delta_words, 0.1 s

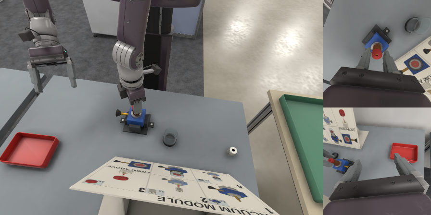R -318 424 369, 21 61 -77, -96 0 -26, 94. L -67 499 355, 1 100 -1, 42 -1 -91, 37. Base. Camera 1449, 5 82 58, 100 -6 0

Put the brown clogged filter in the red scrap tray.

R right 0 tipaway 0 L right 1 tipaway 0 close 37 B500500500
